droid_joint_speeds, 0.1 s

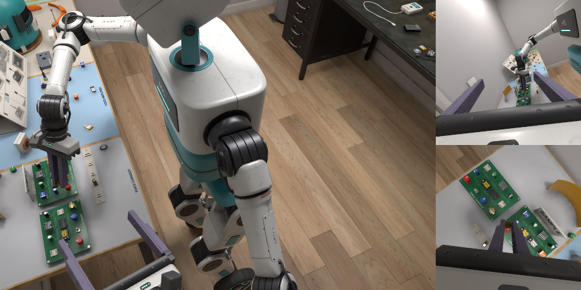R joints 80 40 -94 109 -110 64 28, 482 -95 861, 25 24 -94, 69 -72 0, 17. L joints 1 48 38 110 -47 88 -66, 368 291 1171, 29 -95 -7, -91 -26 -32, 128. Torso joints 371. Base. Camera 294 647 1814, -26 -57 -78, -92 40 2

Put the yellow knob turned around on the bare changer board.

[0.01, -0.30, 0.03, -0.26, 0.28, -0.05, -0.74, 1.00, 0.00, 0.00, 0.00, 0.01, 0.00, -0.01, 0.01, 0.00, 0.000, 0.000, 0.000, 0.00]
